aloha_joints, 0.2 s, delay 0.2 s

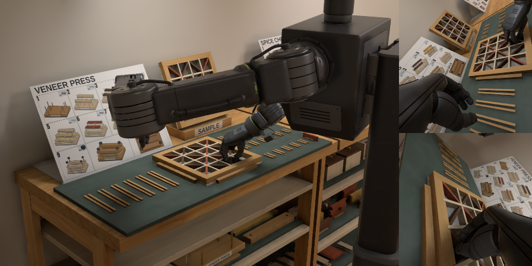R joints 36 61 -82 128 2 -54 58, 394 -164 37, 18 -9 -98, 86 50 11, 3, tips 12 31 105, 18 47 105, 3 46 104, -8 33 56, -18 33 51. L joints 77 48 -89 103 84 -47 -7, 519 109 164, 0 0 -100, -49 87 0, 13, tips 13 -27 105, 20 -52 106, 5 -52 105, -8 -34 56, -18 -33 50. Torso joints 831. Base. Camera -320 1216 705, 48 -80 -35, -86 -51 0
[1.339, 0.840, -1.549, 1.792, 1.460, -0.815, -0.127, 0.16, 0.013, -0.027, 0.105, 0.020, -0.052, 0.106, 0.005, -0.052, 0.105, -0.008, -0.034, 0.056, -0.018, -0.033, 0.050, 0.634, 1.063, -1.436, 2.241, 0.029, -0.944, 1.008, 0.04, 0.012, 0.031, 0.105, 0.018, 0.047, 0.105, 0.003, 0.046, 0.104, -0.008, 0.033, 0.056, -0.018, 0.033, 0.051, 0.831, 0.000, 0.000, 0.000]

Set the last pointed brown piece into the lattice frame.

[1.340, 0.841, -1.549, 1.794, 1.459, -0.816, -0.126, 0.16, 0.013, -0.027, 0.105, 0.020, -0.052, 0.106, 0.005, -0.052, 0.105, -0.008, -0.034, 0.055, -0.018, -0.033, 0.050, 0.675, 1.079, -1.468, 2.269, 0.040, -0.959, 1.020, 0.12, 0.012, 0.027, 0.105, 0.017, 0.051, 0.106, 0.003, 0.051, 0.104, -0.009, 0.033, 0.056, -0.018, 0.033, 0.051, 0.831, 0.000, 0.000, 0.000]
